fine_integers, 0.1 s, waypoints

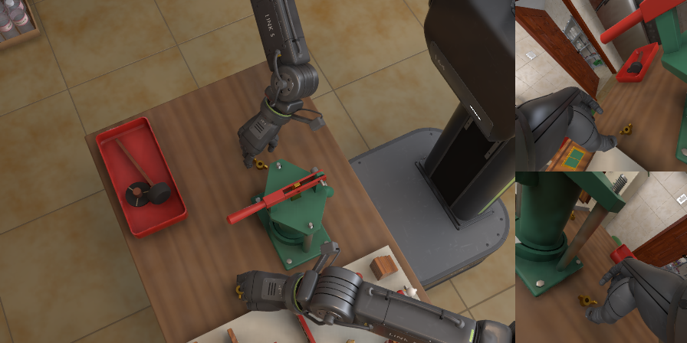R 473 -113 54, 0 0 -100, 97 23 0, 28, tips 12 12 104, 13 67 105, 6 36 62, -9 34 55, -18 33 50. L 596 142 123, 10 -20 -98, -83 52 -19, 28, tips 13 -12 104, 13 -67 105, 5 -37 62, -9 -34 56, -18 -32 50. Base. Camera 664 347 1148, -14 -36 -92, -90 43 -3
47252,-11307,5354,-19419,-24671,-15,2769,1235,1153,10404,1287,6739,10530,561,3624,6247,-851,3412,5499,-1813,3282,4991,59621,14173,12266,14878,-27347,3429,2752,1271,-1162,10443,1281,-6676,10493,524,-3672,6222,-872,-3399,5564,-1820,-3250,5042,0,0,0

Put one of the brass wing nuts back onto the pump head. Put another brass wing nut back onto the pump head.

47254,-11405,4468,-19447,-24678,-63,2809,1235,1179,10397,1284,6743,10529,560,3712,6156,-851,3408,5477,-1771,3289,4922,61517,12275,9011,12456,-28858,583,2745,1281,-1142,10443,1284,-6692,10494,523,-3645,6212,-874,-3402,5559,-1798,-3245,5049,9,17,6
